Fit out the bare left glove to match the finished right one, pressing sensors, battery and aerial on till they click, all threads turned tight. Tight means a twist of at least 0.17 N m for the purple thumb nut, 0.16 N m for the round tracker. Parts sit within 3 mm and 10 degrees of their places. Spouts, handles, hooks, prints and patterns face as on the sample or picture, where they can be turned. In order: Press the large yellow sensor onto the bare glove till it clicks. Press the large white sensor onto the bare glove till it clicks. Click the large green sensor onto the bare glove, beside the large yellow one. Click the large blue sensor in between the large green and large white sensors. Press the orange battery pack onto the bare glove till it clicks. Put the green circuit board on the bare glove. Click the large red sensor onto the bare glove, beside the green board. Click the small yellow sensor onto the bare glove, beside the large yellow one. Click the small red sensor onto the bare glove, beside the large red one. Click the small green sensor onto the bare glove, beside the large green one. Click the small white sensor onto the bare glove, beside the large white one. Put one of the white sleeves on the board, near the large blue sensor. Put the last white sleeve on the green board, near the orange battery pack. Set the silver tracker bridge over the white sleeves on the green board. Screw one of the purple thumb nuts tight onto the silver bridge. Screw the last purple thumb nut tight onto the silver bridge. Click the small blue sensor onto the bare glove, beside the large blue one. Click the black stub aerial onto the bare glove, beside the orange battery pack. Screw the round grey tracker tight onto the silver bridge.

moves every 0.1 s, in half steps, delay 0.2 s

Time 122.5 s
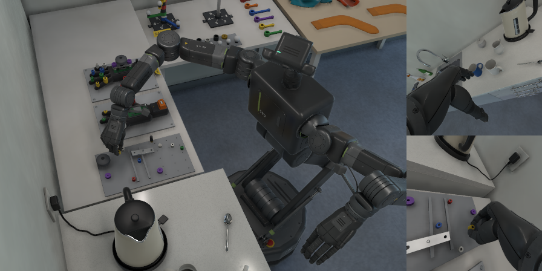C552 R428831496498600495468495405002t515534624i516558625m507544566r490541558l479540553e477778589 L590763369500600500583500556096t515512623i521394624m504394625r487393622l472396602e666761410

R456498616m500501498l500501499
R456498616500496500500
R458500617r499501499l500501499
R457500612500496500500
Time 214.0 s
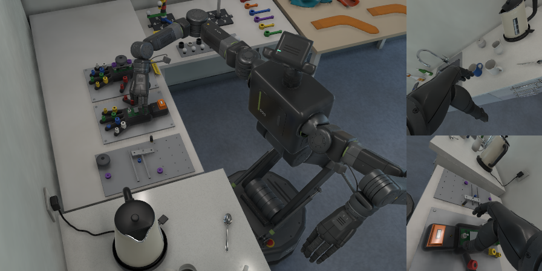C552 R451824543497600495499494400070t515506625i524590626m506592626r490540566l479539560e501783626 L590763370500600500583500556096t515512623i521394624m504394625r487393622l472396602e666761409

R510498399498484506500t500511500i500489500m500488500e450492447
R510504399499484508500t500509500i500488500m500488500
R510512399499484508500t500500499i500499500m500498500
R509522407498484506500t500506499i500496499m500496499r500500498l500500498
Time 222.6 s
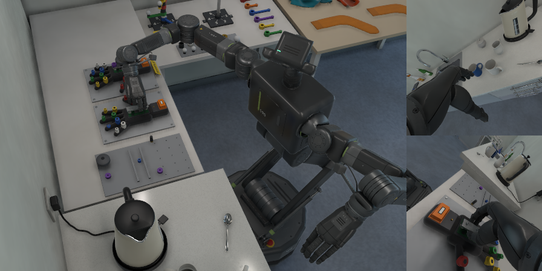C552 R446831549500600495534495406017t515530624i524562625m507562625r490543556l478542551e494785620 L590763370500600500583500556096t515512623i521394624m504394625r487393622l472396602e666761409

hold
Rt501508498i499496499m499496499
R498500499t500501500i500499500m500499500
Rt500499500i500501500m500501500
R500498500t500499500i500502500m500502500
R500486500t500498500i500503500m500502500
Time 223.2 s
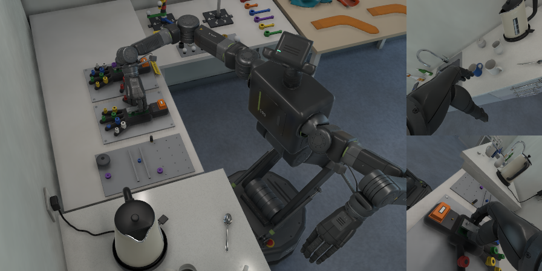C552 R446831549500600495534495406019t515528625i524562626m506562626r490543556l478542551e494785620 L590763370500600500583500556096t515512623i521394624m504394625r487393622l472396602e666761409

R502474494500502500500t500498500i500503500m500503500
R510468467500504500500t500495500i500506500m500506500r500500503l501498502
R520470437500508500500t500497500r500499504l500499503e486488486
R530482411502508501500r500498507l501498506
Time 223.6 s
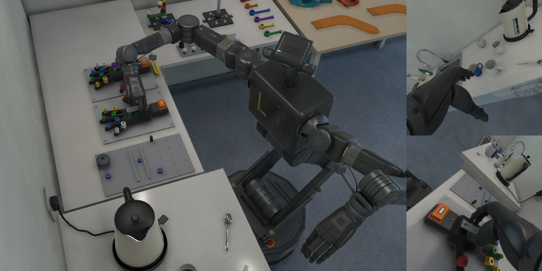C552 R447828548500600495533495406025t514526625i524566626m506566626r490543556l478542551e494784620 L590763370500600500583500556096t515512623i521394624m504394625r487393622l472396602e666761409

R533490397502510501500i499501500l500500504
R537498390501508498500r500500503l500500502
R537498390500508500500t501500500r500500502l500500502
R537500392500508500500r500500502
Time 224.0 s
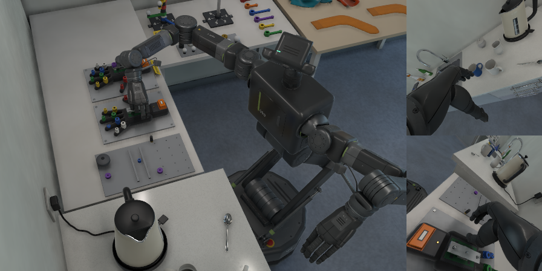C552 R452825531499600496528496404032t514523625i524570626m506570626r490541563l478540557e489783613 L590763370500600500583500556096t515512623i521394624m504394625r487393622l472396602e666761410

R537500390500510500500e463492439
R537502392500510500500r500500502l501500501e463490433
R537502392500508500500e465490429
R537510392500508500500e466496421
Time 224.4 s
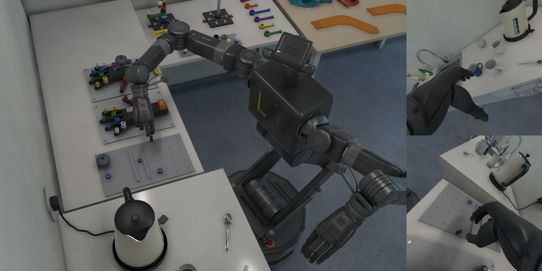C552 R460825509500600497522497403032t515523625i523570626m506570626r490541565l478540558e482782602 L590763370500600500583500556096t515512623i521394624m504394625r487393622l472396602e666761410

R535518398500508500500l500499501e470498420
R532534410500508500500e476504427
R526548424500508500500e483510438
R517554451500510500500
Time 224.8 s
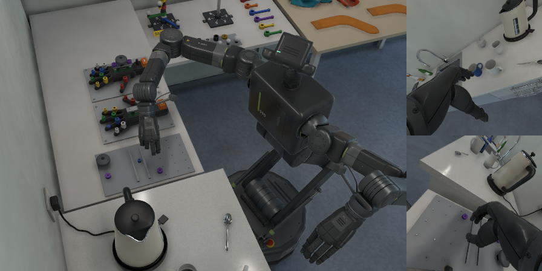C552 R467828488500600498517498401032t515523625i523570626m506570626r490541566l479539560e476782586 L590763369500600500583500556096t515512623i521394624m504394625r487393622l472396602e666761410

R509552471500510500500
R504544491500508500500
R501528498
R501514503498502499500
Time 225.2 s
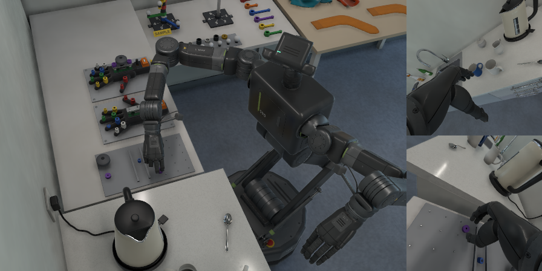C552 R470839478500600499511499401032t515523625i523570626m506570626r490541566l479539560e474785579 L590763369500600500583500556096t515512623i521394624m504394625r487393622l472396602e666761410

hold
hold
hold
hold
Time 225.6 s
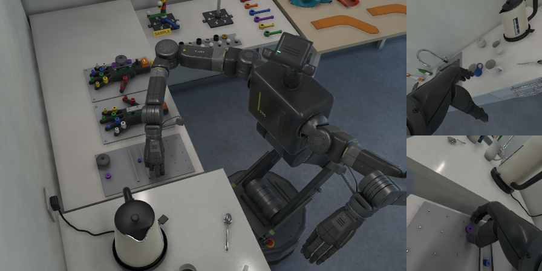C552 R470842478500600498509498400032t515523625i523570626m506570626r490541566l479539560e474786579 L590763369500600500583500556096t515512623i521394624m504394625r487393622l472396602e666761410

R499498504
R498496506
hold
R499498504
hold
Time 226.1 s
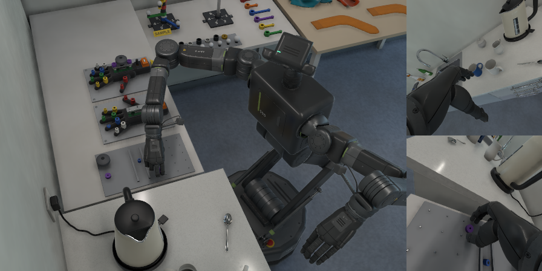C552 R470841478500600498509498400032t515523625i523570626m506570626r490541566l479539560e474786580 L590763369500600500583500556096t515512623i521394624m504394625r487393622l472396602e666761410

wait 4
R499508502
R500516500
R500518500
R499512502
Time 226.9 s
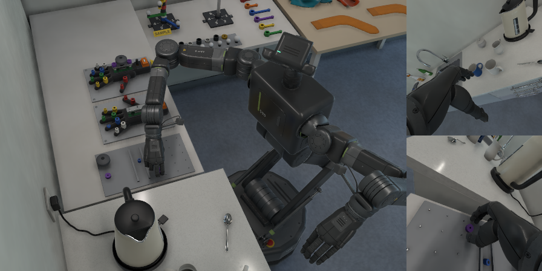C552 R470843478500600498509498400032t515523625i523570626m506570626r490541566l479539560e474787580 L590763369500600500583500556096t515512623i521394624m504394625r487393622l472396602e666761410

hold
R501502503
hold
hold
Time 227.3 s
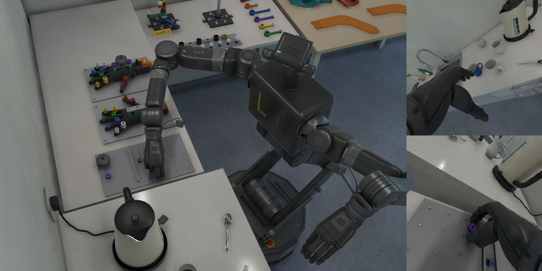C552 R470845478500600498509498400032t515523625i523570626m506570626r490541566l479539560e474787579 L590763369500600500583500556096t515512623i521394624m504394625r487393622l472396602e666761410

R499498502
Rt500506500i500494500m500494500
hold
Rt500506500i500494500m500494500
Rt500505500i500494500m500494500
Rt500505500i500494500m500494500
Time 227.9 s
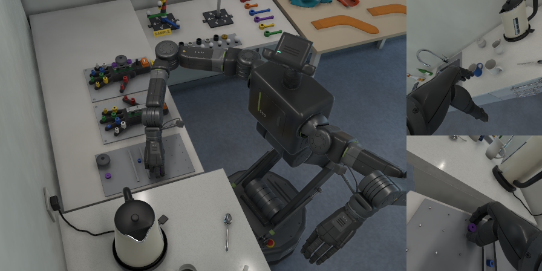C552 R470845478500600498509498400022t515528625i523565626m506565626r490541566l479539560e474787579 L590763369500600500583500556096t515512623i521394624m504394625r487393622l472396602e666761410

Rt500500499i500493499m500499499
Rt500507498i500497499m500497498r500500499
Rt501515495i499495498m499494497r500500497l500501498
Rt502518495i499495498m499493498l501500497
